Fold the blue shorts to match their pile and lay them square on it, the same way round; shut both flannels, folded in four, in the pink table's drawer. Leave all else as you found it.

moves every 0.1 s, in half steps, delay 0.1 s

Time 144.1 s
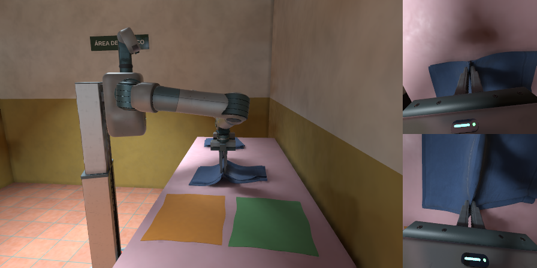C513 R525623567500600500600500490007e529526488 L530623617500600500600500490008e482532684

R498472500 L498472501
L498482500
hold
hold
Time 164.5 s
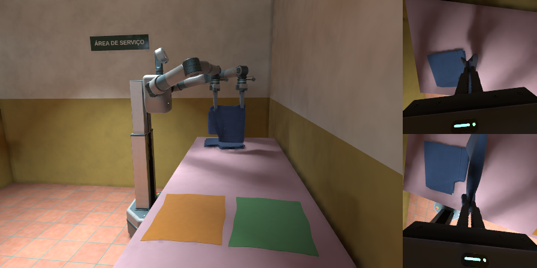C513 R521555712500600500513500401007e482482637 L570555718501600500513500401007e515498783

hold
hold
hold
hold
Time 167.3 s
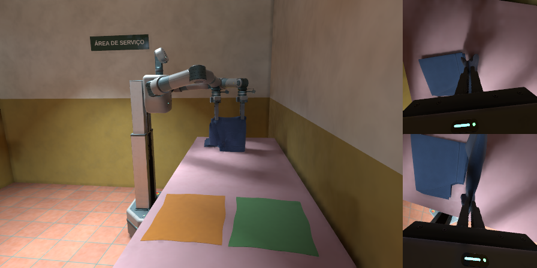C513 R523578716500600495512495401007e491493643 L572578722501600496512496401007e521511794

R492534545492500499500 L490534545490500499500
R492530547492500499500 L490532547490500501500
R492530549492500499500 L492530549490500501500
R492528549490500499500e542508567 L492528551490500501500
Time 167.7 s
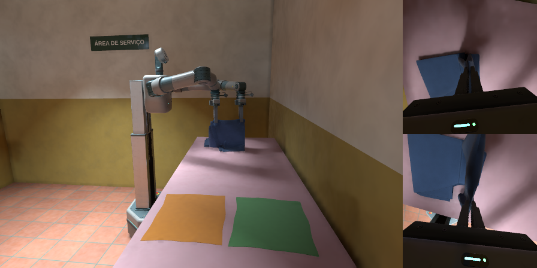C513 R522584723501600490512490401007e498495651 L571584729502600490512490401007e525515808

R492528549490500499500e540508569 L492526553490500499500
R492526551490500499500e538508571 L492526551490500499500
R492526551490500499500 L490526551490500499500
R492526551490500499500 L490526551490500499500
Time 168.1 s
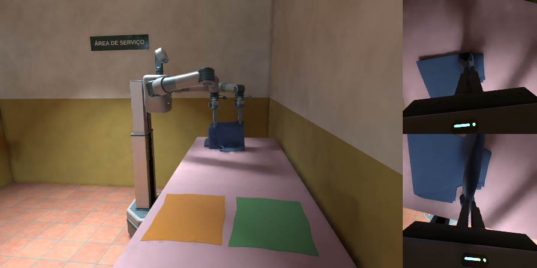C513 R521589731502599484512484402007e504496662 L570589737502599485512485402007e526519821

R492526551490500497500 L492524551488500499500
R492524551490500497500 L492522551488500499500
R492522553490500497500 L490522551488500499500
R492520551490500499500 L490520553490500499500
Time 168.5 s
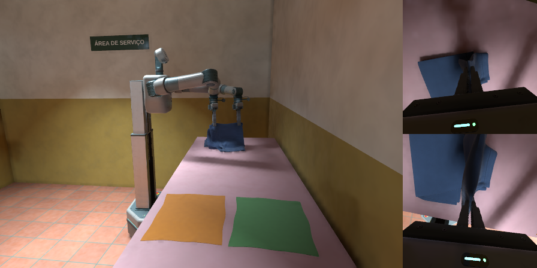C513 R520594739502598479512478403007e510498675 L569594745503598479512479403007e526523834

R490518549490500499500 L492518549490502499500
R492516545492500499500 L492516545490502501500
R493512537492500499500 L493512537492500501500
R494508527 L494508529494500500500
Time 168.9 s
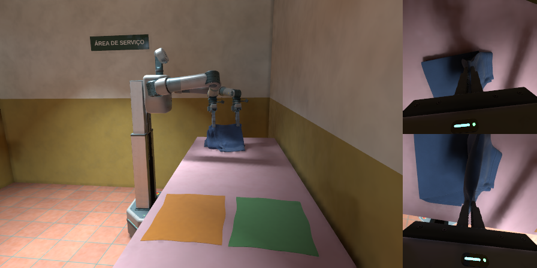C513 R519597747503596473512473404007e513501687 L568597753503596473511473404007e524527846

R495504516 L495504516
hold
hold
hold
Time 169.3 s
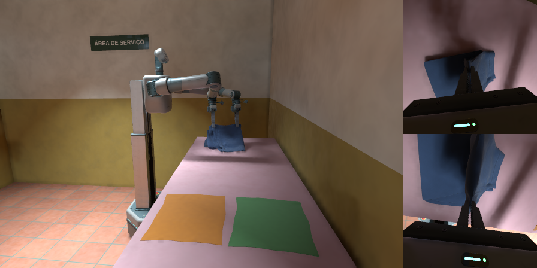C513 R518598751503596471512470405007e515502692 L568599757503595470511470405007e523528851

hold
hold
L498496498
R498498498 L500496496
hold
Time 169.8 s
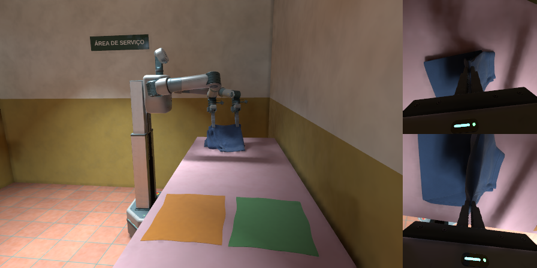C513 R519598751503596471512471405007e515502692 L568599757503596470511470405007e523528851

hold
hold
hold
R499502508498500498500 L499502508498500498500
R497506516496500498500 L497504516496500498500
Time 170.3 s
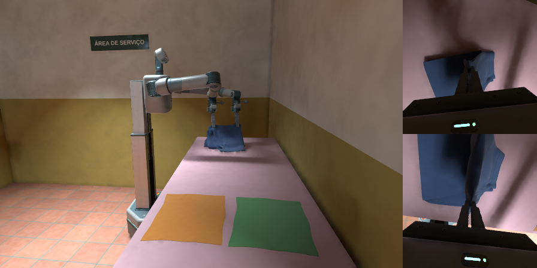C513 R519598751503596471512471405007e515502692 L568598757503596471511470405007e523528850

R496512528494500498500 L496510530494500498500
R497514538492500499500 L497514538492500499500
R496518545490500499500 L495518543492500499500
R498518544490500499500 L496520545490500499500
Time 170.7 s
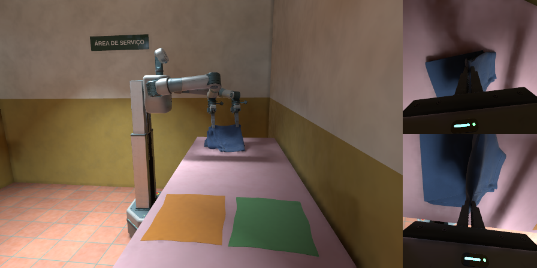C513 R518600754504595468511468406007e516503698 L568600760504595468511468406007e522530855

R496520545490500499500 L496522545490500499500
R495522543490500497500 L495522543490500499500
R495524543490500497500e500518572 L495522543490500499500
R495524541492500497500 L495524541490500499500
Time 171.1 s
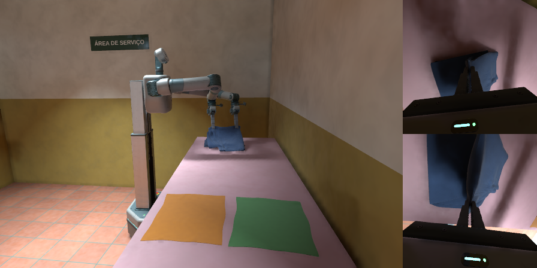C513 R518604762504593462511462408007e517507710 L568604768504593463511462408007e519534864

R495524541492500499500 L495524541492500499500
R493526541492500499500 L495526541492500499500
R493528539492500499500 L493526539492500497500
R493528539492500499500 L493528539490500499500
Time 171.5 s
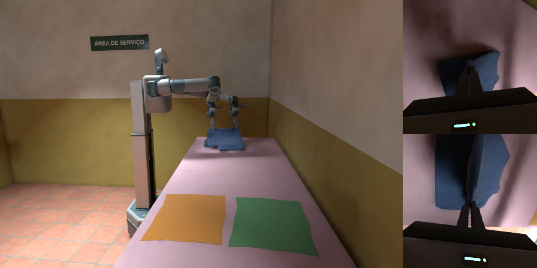C513 R518608769505590457511457410007e516510721 L567608775505591458511458410007e515538872

R495528537492500497500 L493530539490500499500
R495530537492500497500 L495530537492498499500
R495532535492500499500 L495532537492498499500
R493534535492500499500 L495532533492500499500
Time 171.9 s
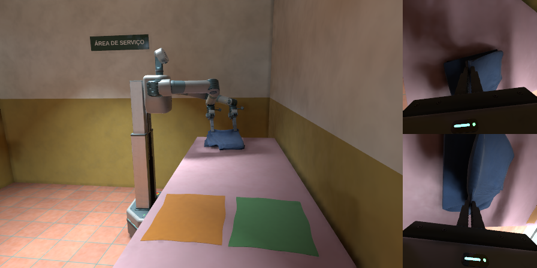C513 R517614775506588453510452413007e515515732 L567614781506588453510453413007e510542879

R493534533492500499500 L493534533492500499500
R493534533492500499500 L492532531492500499500
R492534531494500498500e482550546 L490532531492500499500e480516522
R492532525494498498500e483560534 L492530527494500498500e481516518
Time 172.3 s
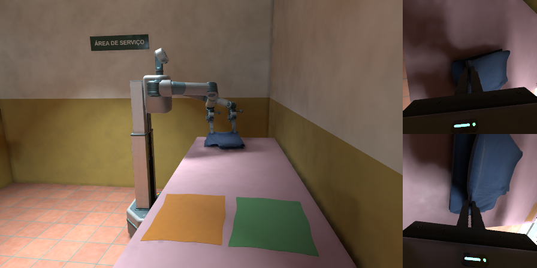C513 R517619781506585448510448415007e512521741 L566619787506586449510448415007e506546884

R491526519e486554525 L492526521494500498500
R493520513496500498500 L493520515
R495510508498500498500
hold
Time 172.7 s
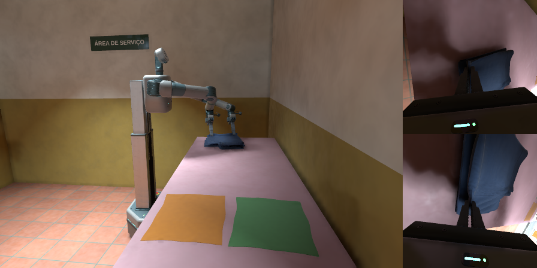C513 R516624785506584446510445417007e510529746 L565624791507584446510445417007e503549887

hold
hold
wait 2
R496498500502500500500 L496498502502500500500
R494498504 L494500504
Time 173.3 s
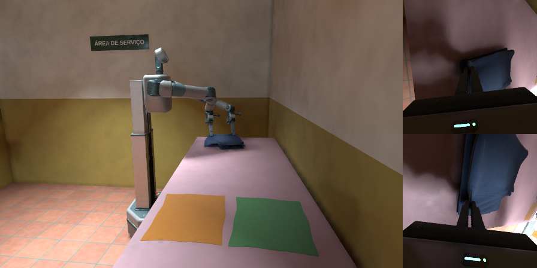C513 R516625785507583445510445417007e509530747 L565625791507583445510445417007e502549888

R491498507504500502500 L491500507504500502500
R489498509506500502500 L489500509504500502500
R487498511506500502500 L489498509506500502500
R489498509 L489498509
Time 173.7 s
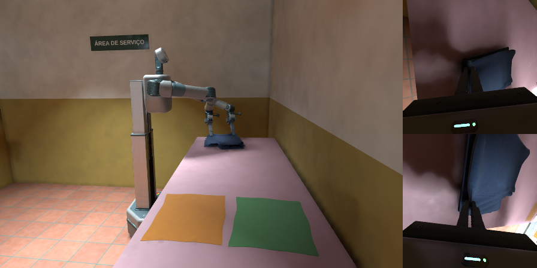C513 R514625787506584447510446416007e509530747 L564625793507584447510446416007e502549888

R491498509504500500500 L491498507
R491498507504500500500 L491500507504500502500
hold
R496498500
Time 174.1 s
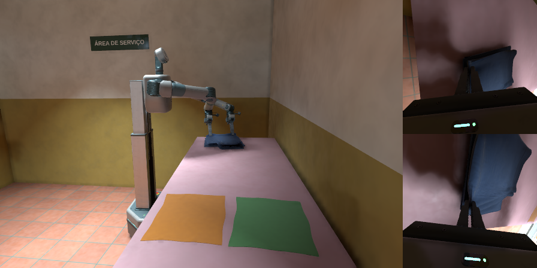C513 R513625788506586449510448415007e509530747 L563625794506586449511448415007e502548889

hold
hold
R498498498500500502509 L498498498500502500509
hold
hold
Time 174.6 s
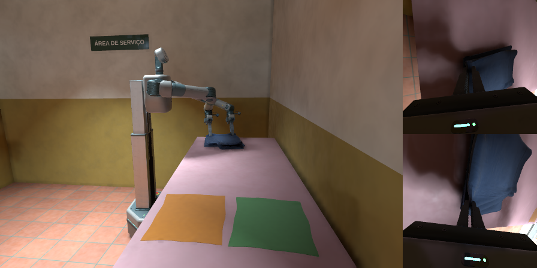C513 R513625788506586449510449415013e509530746 L563625794506586449511449415016e502548889

hold
hold
hold
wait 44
R498496498500500498510 L496496500500500498510
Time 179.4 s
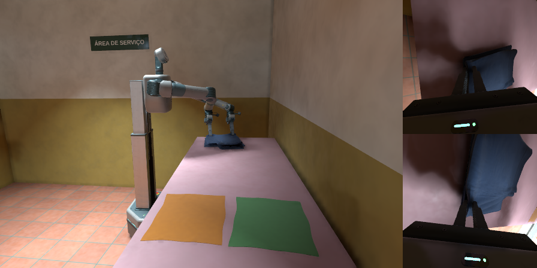C513 R513625788506586449511449415016e509530746 L563625794505586449510449415016e502548889

R498494500 L496494500
R496490504502500500505 L496490504502500500511
R495484510 L497484508502500500500
R496476520506500502503 L496476520506500500500
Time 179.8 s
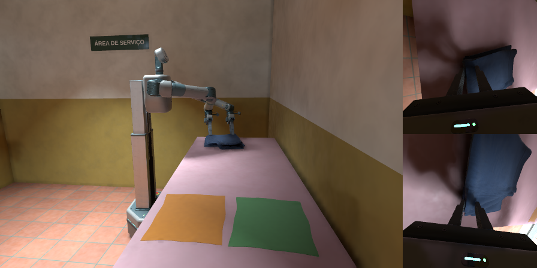C513 R513624789506586449510449415031e509529746 L562625795506586449510449415032e501547889

R495468535512500501500 L493468535510500501500
R493458541518500503500 L493456541518500501504
R493448533524500502500 L495446535524500502500
R496440520528500504504 L494440521528500504500
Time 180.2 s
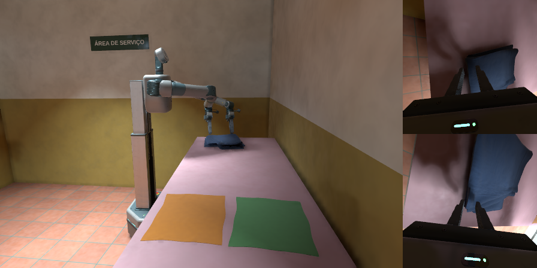C513 R512619794505589455511455411034e510527746 L562619800506589455510455412036e501543892

R497434510528500504500 L495436510530500504500
R496434504528500504500 L496432504528500504504
R496432502528500504500 L498430504528500504500
R498432500526502504505 L498432500526500504503
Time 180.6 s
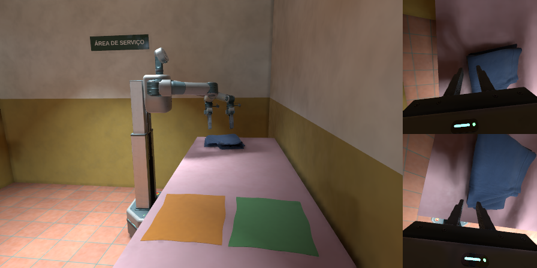C513 R512609797503595470512470405038e513520737 L562609802504595470511469405040e505535889

R499432492524502504500 L498432494524500502500
R499436484520500502500 L499434484522500502500
R500438476520500502500 L500436478520500502500
R502442472518500503504 L500440472520500502504
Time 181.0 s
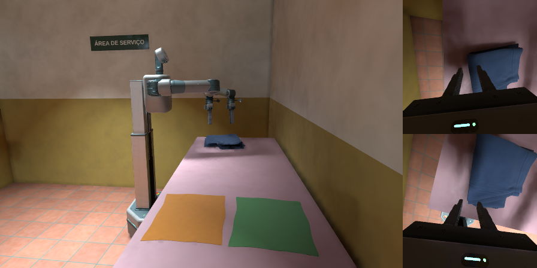C513 R512598796502599483512483402043e516514725 L562599802503598483511483402043e510526884

R502446470516500503500 L500446470518500503500
R502454472514500503500 L500454470516500501500
R500464476510500501500 L500464476512500501500
R499476482508500501500 L499476484
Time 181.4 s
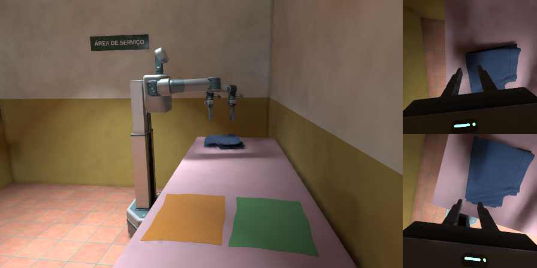C513 R513590791500600493512493401047e517510713 L562590797501600493512493401047e516520875

hold
R498494494502500500503 L498492496502500500503
hold
hold
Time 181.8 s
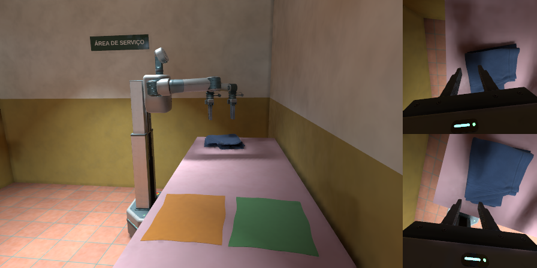C513 R513588790500600496512496401050e517509709 L562588796501600495511495401050e517518872

R498498498
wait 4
L498498496
hold
hold
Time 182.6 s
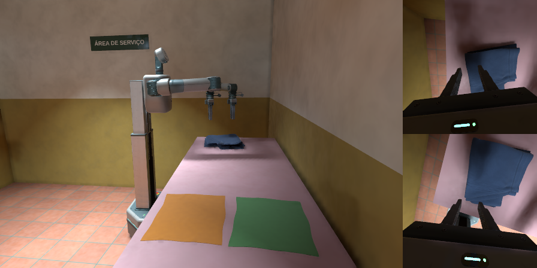C513 R513588790500600495512495401050e517509709 L562588796501600495511495401050e517518872

B500499500
B501496499
B502491498
B504487497
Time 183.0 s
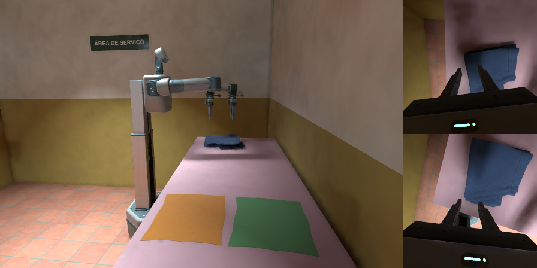C513 R513588789500600495512495401050e517509708 L562588794501600495511495401050e518518871

B505482495
B506478494
B507474494
L498498498 B508470493
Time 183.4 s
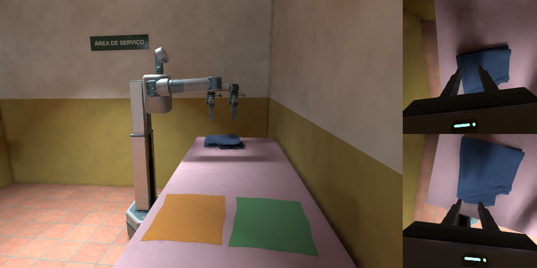C513 R515588778500600495510495401050e517509698 L564588783501600495510495401050e521518861

B509466491
B510462490
B511458489
B512454489
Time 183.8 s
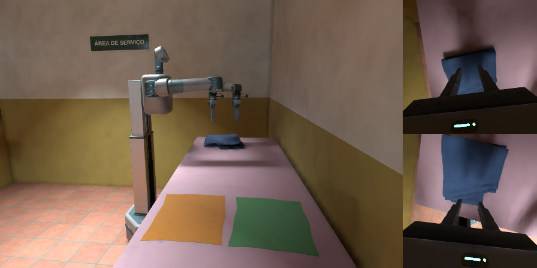C513 R518588759500600495508495400050e518509681 L568588763501600495507495400050e525518843

B513451488
B514448487
B514445486
B515442485
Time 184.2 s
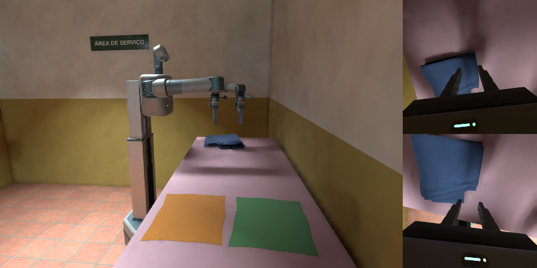C513 R522588732500600495504495400050e518509655 L571588734501600495503495400050e532518817

B515439485
B516437484
B517435484
B518433483
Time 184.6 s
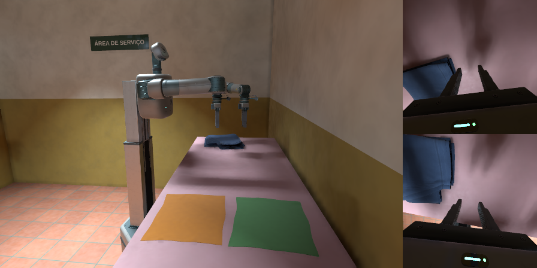C513 R524588699500600495499495400050e517509622 L573588698500600495498495400050e538518784

B518431483
B518430482
B518429482
B518428482
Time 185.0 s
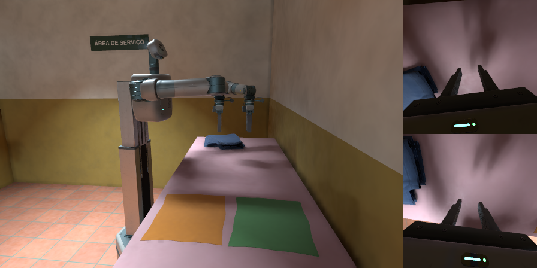C513 R525588661499600495494495400050e515509586 L575588658500600495493495400050e544518746

B518428482
B518428482
B519428482
B519427482
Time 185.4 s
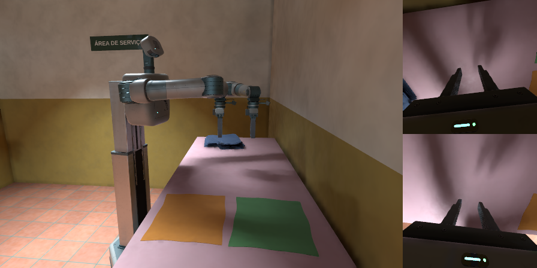C513 R524588622499600496488495401050e509509547 L573588616500600495488495401050e547518705

B518428482
B518429482
B518431482
B518432483
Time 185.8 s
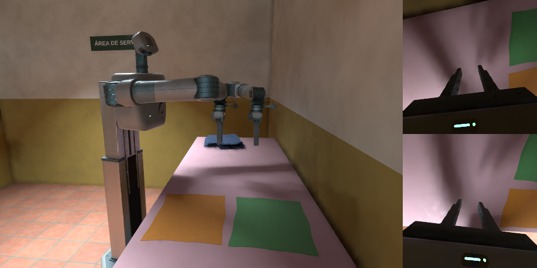C513 R521588583499600496483496402050e502509509 L570588574500600495482495402050e549518665

B517433483
B516435484
B516438484
B516440485
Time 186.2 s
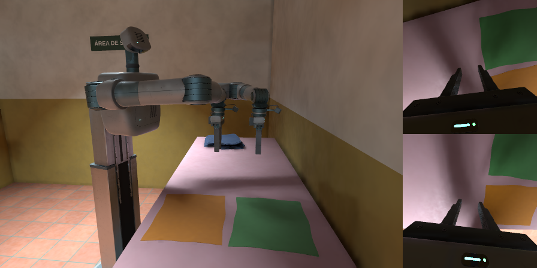C513 R516588547499600496478496403050e493509474 L564588536499600495477495403050e548518628

B515442486
B514445486
B513449487
B513452488
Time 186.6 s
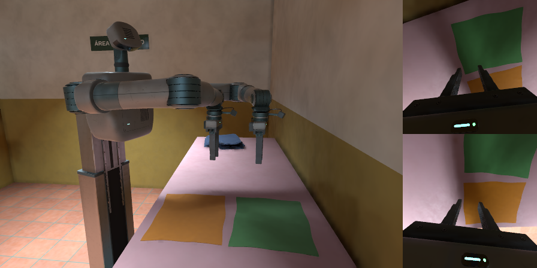C513 R510588517499600496474496404050e484509444 L558588504499600495473495404050e546518595

B512455489
B511459490
B509463490
B509467491
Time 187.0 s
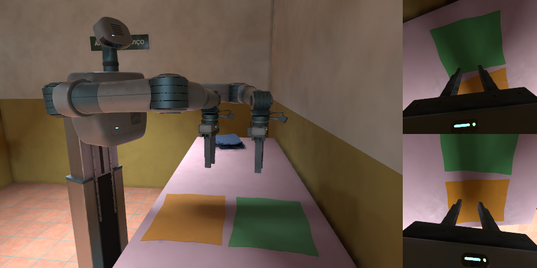C513 R505588494498600496470496405050e477509421 L553588479499600495470495405050e543518570

B508471493
B507475494
B505479495
B504484496
